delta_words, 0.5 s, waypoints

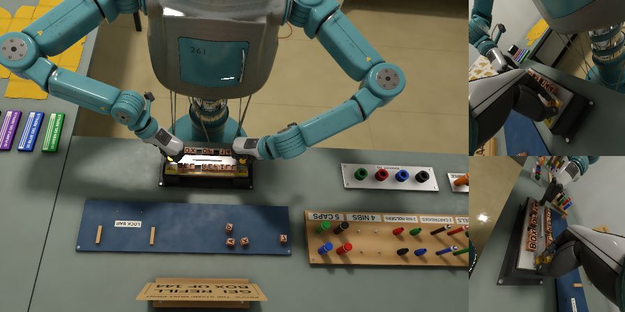R -96 931 468, -1 100 0, 89 1 -45, 9, tips 14 29 124, 16 61 125, 6 44 63. L 117 928 469, 0 100 -1, 95 0 -32, 8, tips 16 -30 124, 15 -62 125, 7 -44 63. Base. Camera 1017, 9 89 46, 100 -10 0

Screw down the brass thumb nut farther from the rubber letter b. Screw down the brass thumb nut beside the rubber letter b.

R left 1 tipnear 1 cw 59 close 9t504516495i502487496m500500500 L right 2 down 1 away 1 cw 59 close 8t500486496i502513496m500500500 B500500500
